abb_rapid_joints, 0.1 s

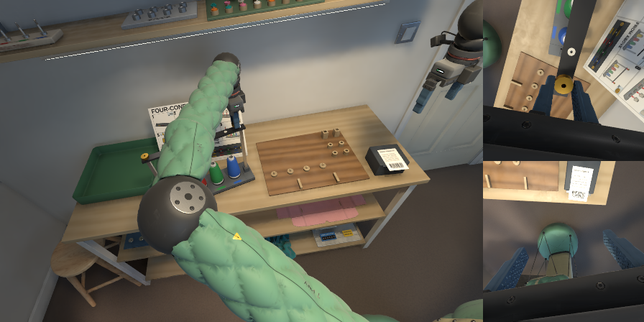R joints 148 49 -119 118 -51 90 -120, 579 -212 424, 0 0 -100, 0 -100 0, 110. L joints 124 33 -124 76 120 -85 120, 919 272 313, 0 0 -100, 100 -4 0, 25. Torso joints 573. Base. Camera 271 464 855, 64 -19 -75, -39 -91 -11
T_ROB_R: MoveAbsJ [147.7,48.8,-119.2,118.1,-51.2,89.7,-120.5], vmax, fine, tool0;
T_ROB_R: g_MoveTo 110.0;
T_ROB_L: MoveAbsJ [124.4,33.3,-123.8,75.6,120.4,-85.1,120.4], vmax, fine, tool0;
T_ROB_L: g_MoveTo 25.4;
Set_torso [573.1];
Set_base [0.0,0.0,0.0];

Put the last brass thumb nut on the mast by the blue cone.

T_ROB_L: MoveAbsJ [124.1,32.8,-123.5,75.5,120.4,-85.1,120.8], vmax, fine, tool0;
T_ROB_L: g_MoveTo 0.0;
